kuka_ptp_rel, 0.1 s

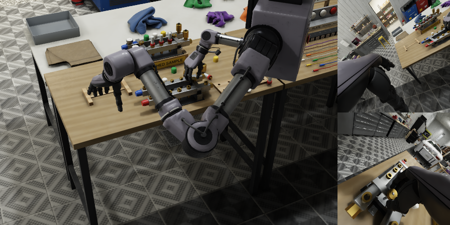R joints 0 29 95 60 -73 -60, 425 -354 91, 0 -2 -100, 53 85 -1, 31, tips 15 23 124, 23 70 125, 5 70 125, -11 40 66, -27 38 59. L joints 23 63 119 80 -86 -3, 480 400 458, 0 0 -100, -82 57 0, 96, tips 15 12 123, 26 -105 124, 5 -106 125, -16 -106 122, -40 -102 103. Torso joints 704. Base. Camera -134 1454 1335, 29 -74 -61, -93 -36 -1

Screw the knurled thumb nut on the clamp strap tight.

R: PTP_REL {A1 3.80, A2 -1.31, A3 -4.17, A4 -0.15, A5 -7.00, A6 -9.25}
R: GRIP(23.9)
R: SET_thumb({thumb_x 0.1, thumb_y 2.0, thumb_z 0.0})
R: SET_index({index_x -0.3, index_y -2.7, index_z 0.0})
R: SET_middle({middle_x 0.0, middle_y -2.0, middle_z 0.0})
